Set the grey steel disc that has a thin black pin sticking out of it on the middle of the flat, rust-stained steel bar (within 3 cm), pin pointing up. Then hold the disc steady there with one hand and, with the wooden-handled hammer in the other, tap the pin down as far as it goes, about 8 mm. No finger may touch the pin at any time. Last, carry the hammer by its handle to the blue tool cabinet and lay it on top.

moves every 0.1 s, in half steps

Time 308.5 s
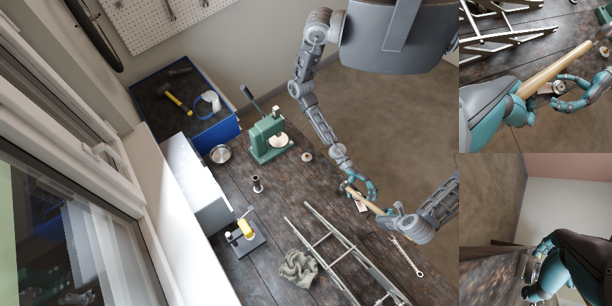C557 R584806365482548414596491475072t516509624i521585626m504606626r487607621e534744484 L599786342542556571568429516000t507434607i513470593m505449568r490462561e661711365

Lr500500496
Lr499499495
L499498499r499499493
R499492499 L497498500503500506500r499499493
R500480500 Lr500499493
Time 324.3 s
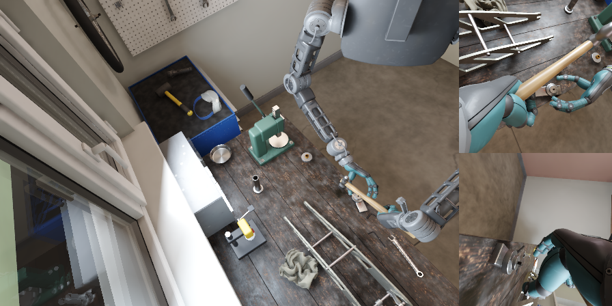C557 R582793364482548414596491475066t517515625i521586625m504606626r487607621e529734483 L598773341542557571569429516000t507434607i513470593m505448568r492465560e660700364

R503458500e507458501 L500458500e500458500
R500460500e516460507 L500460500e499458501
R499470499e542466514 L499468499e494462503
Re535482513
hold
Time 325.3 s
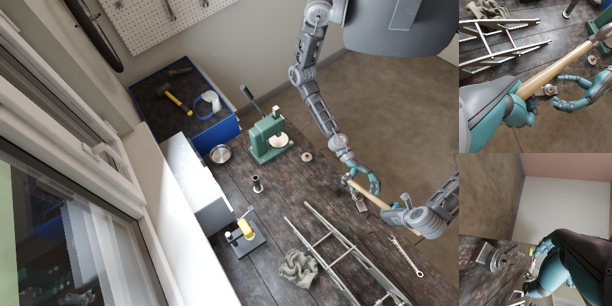C557 R583786365482549414596491475066t517515625i521586625m504606626r487607621e535725485 L600765341541558571568429518000t507434607i513470593m505448568r492465560e660691364

R530498527 L545454469487490501500
R538496538 L561440459483486500500
R548494548 L572428453482484499500
R552494552 L575426453482484499500
R551494554e535494547 L575424450480484500500
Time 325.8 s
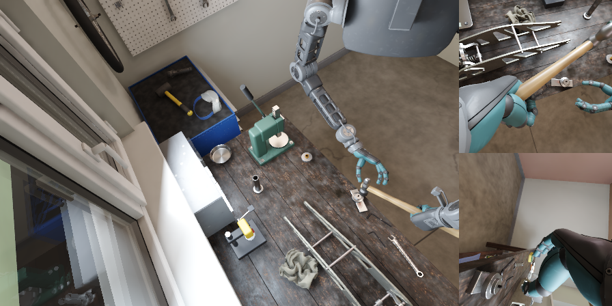C557 R594785375482549414596490475066t517515625i521586625m504606626r487607621e537724492 L616750330535568565562432538000t507434607i513470593m505448568r492465559e681684362

R548492554e548492554 L576424452479484499500
R535490555e541488558 L576424452479482499500
R516486555e526484559 L575426453480482497500
R492482557e504478561 L575426450479484499500
R476478558e493474564 L573424452479484499500
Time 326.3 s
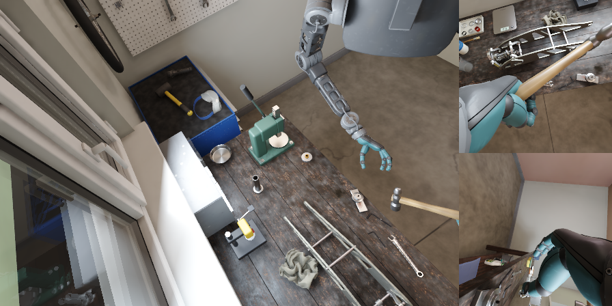C557 R598781390482549414596490474066t517515625i521586625m504606626r487607621e544721507 L636732317529579554552439561000t507434607i513470592m505448568r492465559e700673364

R463476557e489470565 L573426452479484499500
R463476557e494466568 L573426452479484499500
R461474557e500462568 L576426452479484499500
R462476558 L575426453479484499500
R463476554 L572428453480484500500
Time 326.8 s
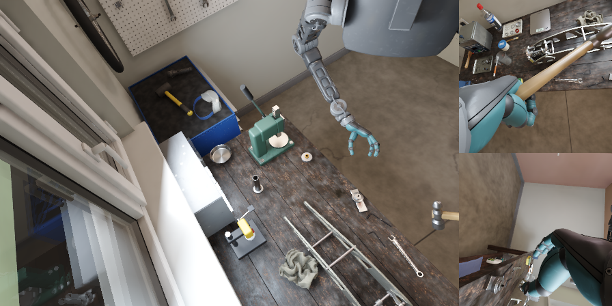C557 R588776405482549415596490474066t517515625i521586625m504606626r487607621e542712523 L655714305526587542539451578000t507434607i513470592m505448568r492465559e712663369

R468480547 L566434456482484499500
R476484533 L551446466486488500500
R484490521 L534464477490492501500
L517480489
R497498503 L507492496497500503500
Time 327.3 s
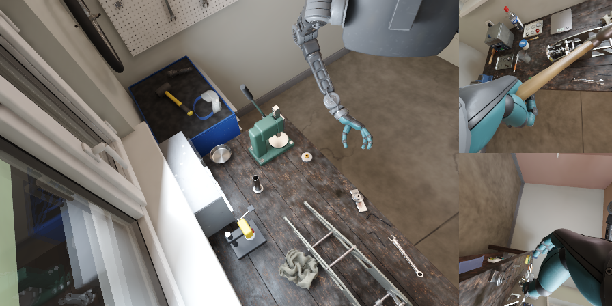C557 R583773412482549415596491474066t517515625i521586625m504606626r487607621e543705532 L665705298525590535531458585000t507434607i513470592m505448568r492465559e717659372

hold
L497498500499500504500
R501500499500498500500
hold
hold
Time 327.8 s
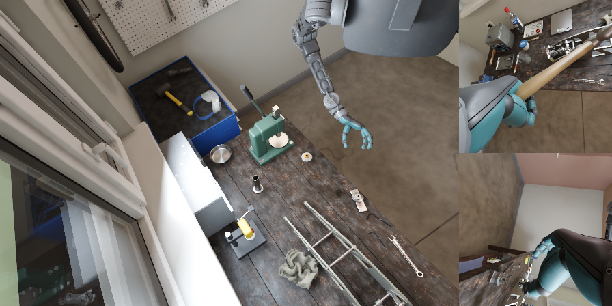C557 R583773412482549414596491475066t517515625i521586625m504606626r487607621e542705532 L664705298525591534531459586000t507434607i513470592m505448568r492465559e717659372

hold
B500500497
B499499492
B498498486
B497496481
L499498499499500504500 B496495475
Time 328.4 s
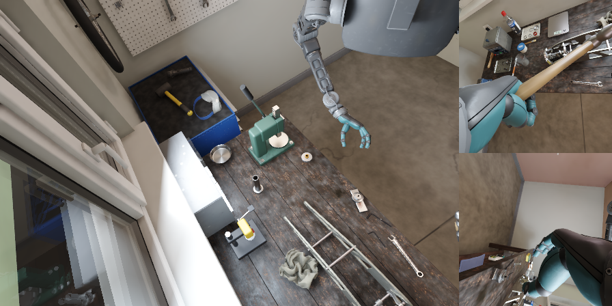C557 R581773414479549415595491472066t517515625i521586625m504606626r487607621e544705535 L658705297526590533534459584000t507434607i513470592m505448568r492465559e713659369

B496494469
R500500500 B495493463
B494491458
B493489452
B493488447
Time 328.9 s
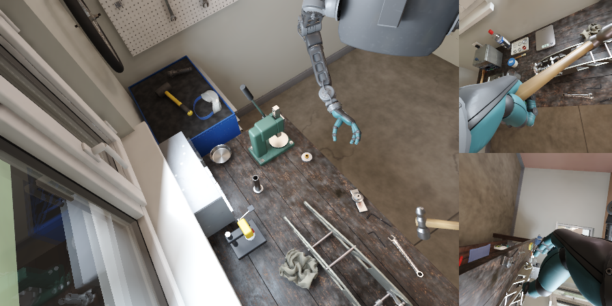C557 R572773422468549419591491459066t517515625i521586625m504606626r487607621e552705547 L632705296531591529545459579000t507434607i513470592m505448568r492465559e697659360

B493486443
B492484439
B492482434
L501498501500500506500 B492479430
L499496499 B492477427
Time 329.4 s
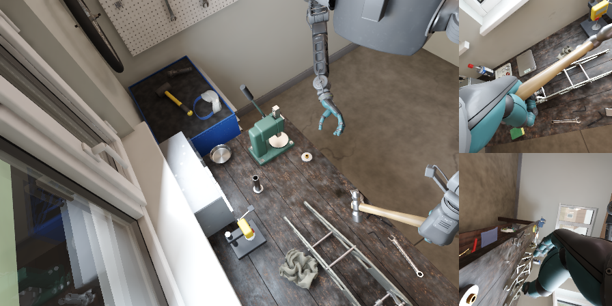C557 R557773439451549428579491440066t517515625i521586625m504606626r487607621e566705566 L588705303536591522562459567000t507434607i513470592m505448568r492465559e666659351

B493475423
B494473420
B495470417
B497468415
B499467413
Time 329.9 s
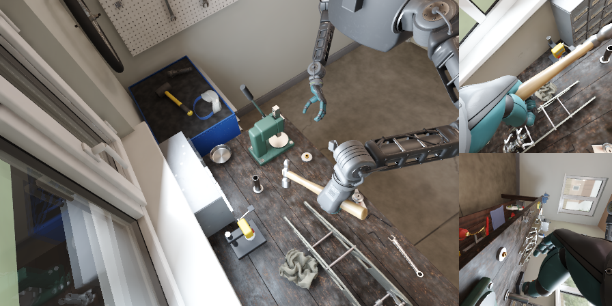C557 R541773466432549445559491420066t517515625i521586625m504606626r487607621e585705585 L532705327541591510579459547000t507434607i513470592m505448568r492465559e620659351

B501466412
L500498500501500504500 B503465411
B505465410
B508465409
L499496499501500504500 B510466409
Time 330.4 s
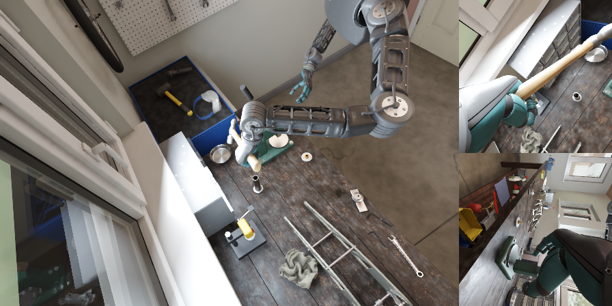C557 R527773500418549469530491405066t517515625i521586625m504606626r487607621e607705598 L474705370542591497589459520000t507434607i513470592m505448568r492465559e565659365

L497496500 B512466409
B514468410
B516469411
B517471413
B518474415
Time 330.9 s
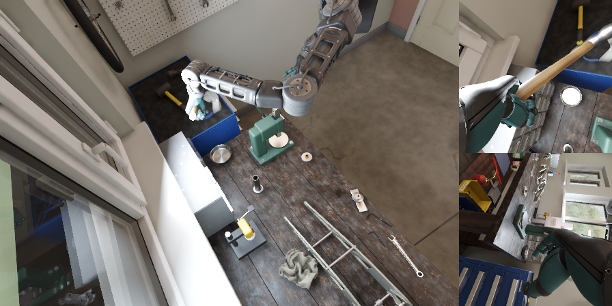C557 R519773534413549497499491400066t517515625i521586625m504606626r487607621e626705602 L428705428538591483591460490000t507434607i513470592m505448568r492465559e513659394

B519477417
L499496499503500503500 B519479419
B519481422
B518483426
B518486430
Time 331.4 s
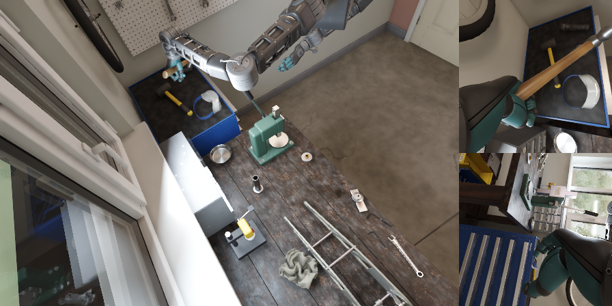C557 R518773562415549522470491405066t517515625i521586625m504606626r487607621e640705597 L400705486531591473585460465000t507434607i513470592m505448568r492465559e472659430

B517488434
L499496499 B516490437
B514491442
B513493446
B512495452
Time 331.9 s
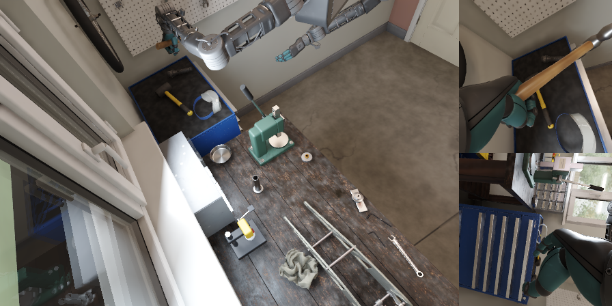C557 R521773581422549540450491414066t517515625i521586625m504606626r487607621e647705588 L390705532525591466575460448000t507434607i513470592m505448568r492465559e447658462

B511496457
B509496462
B507497467
L500498500506500497500 B506499473
B504499479
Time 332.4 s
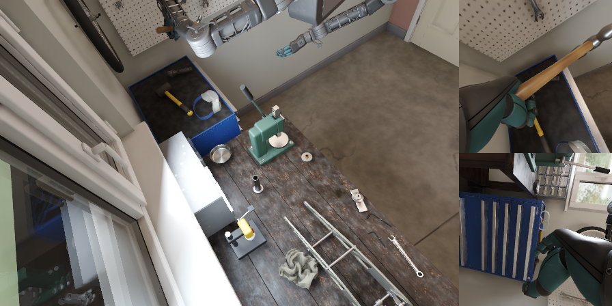C557 R524773590428549549439491421066t517515625i521586625m504606626r487607621e650705581 L387705559520591464568460438000t507434607i513470592m505448568r492465559e435659482

B503499485
B502499491
hold
L499496501504500496500
hold
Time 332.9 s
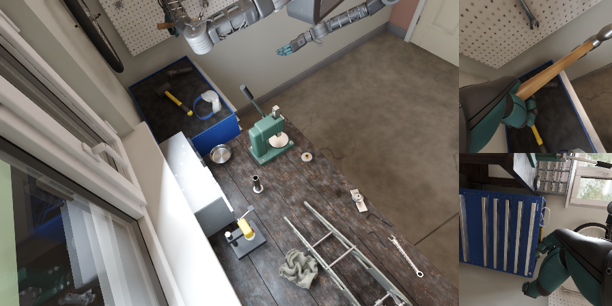C557 R525773592430549552437491423066t517515625i521586625m504606626r487607621e651705579 L388705565520591463565460436000t507434607i513470592m505448568r492465559e433659486

hold
hold
L493502487504496501500
L484510470503490506500
L473520445503482511500
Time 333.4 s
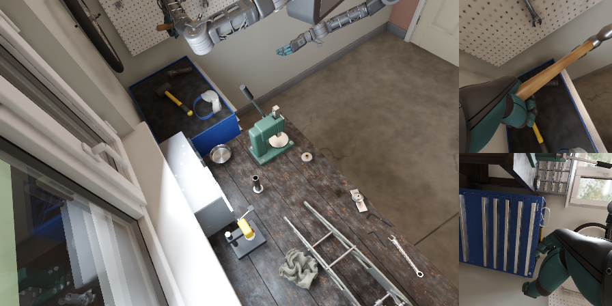C557 R524773592430549552437491423066t517515625i521586625m504606626r487607621e651705579 L386706563520591464568461438000t507434607i513470592m505448568r492465559e433658484

L466528427504478516500
L460534412504474521500
L457536410503472523500
L457536410503472523500
L456536408506472523500
